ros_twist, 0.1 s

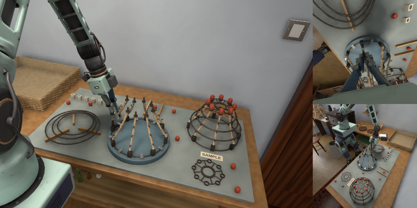R 495 -41 128, 1 -33 -95, 100 0 1, 7. Base. Camera -164 -320 686, 81 15 -57, 23 -97 8

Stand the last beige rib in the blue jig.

twist: {linear: {x: 0.002, y: -0.001, z: -0.027}, angular: {x: 0.00, y: 0.00, z: 0.00}}
gripper: {position: 0.000}
cmd_vel: {linear: {x: 0.000, y: 0.000}, angular: {z: 0.00}}
